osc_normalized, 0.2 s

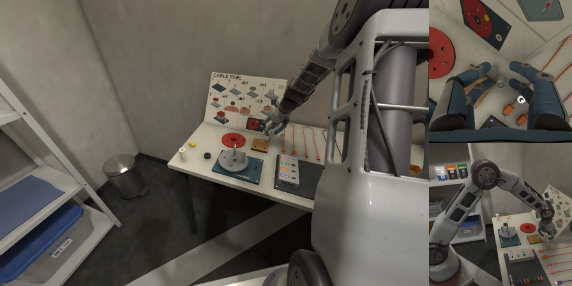R 930 -226 61, 34 5 -94, 14 -99 0, 31, tips 18 -24 146, 18 23 146, -18 24 146, -18 -24 147. Base. Head -10 39. Camera 322 175 514, 77 -13 -63, -17 -98 0

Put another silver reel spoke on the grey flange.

[0.003, -0.001, -0.028, 0.000, 0.000, 0.000, 0.51, 0.000, 0.000, 0.000, 0.000, 0.000, 0.000, 0.000, 0.000, 0.000, 0.000, 0.000, 0.000, 0.000, 0.000, 0.000, 0.000, 0.000]
